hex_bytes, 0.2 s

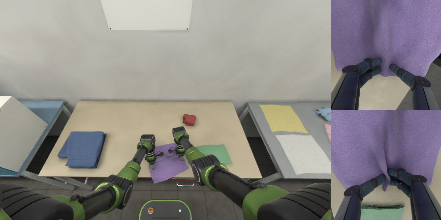R 104 1000 359, 0 100 1, -23 -1 97, 2, tips 0 -8 139, 12 11 143, -12 12 143. L -93 1000 305, -1 100 0, 23 1 -97, 15, tips 0 16 142, 12 -17 144, -12 -16 144. Base. Head 0 52. Camera 1796, 0 78 62, 100 0 0

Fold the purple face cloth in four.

8068087F5800800800F2C8007F680A80080380E80080380E8018027F38008008009C58008238058007C87FF8007C97FF800800800800800
